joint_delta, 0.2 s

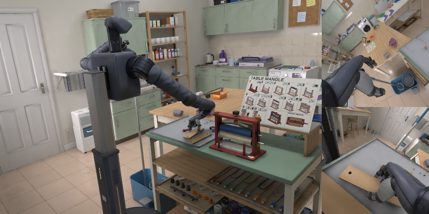R joints 46 23 -57 44 91 -83 -90, 495 -184 28, -26 -5 -97, -20 98 0, 31, tips 16 12 124, 15 73 125, 6 44 65, -9 41 57, -21 40 52. L joints 78 84 -41 128 86 -93 42, 411 345 512, 0 1 -100, -100 0 0, 75, tips 15 -2 125, 24 -92 125, 6 -92 126, -10 -40 66, -21 -40 59. Torso joints 903. Base. Camera -815 -1356 701, 63 73 -26, 74 -67 -8

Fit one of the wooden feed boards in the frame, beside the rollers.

R509543483587524489552485t501525496i503478494m500501498r499501499l500501499 L499502500502500502500501t500500500i500500500m500500500r500500500l500500499 T501 B500500500
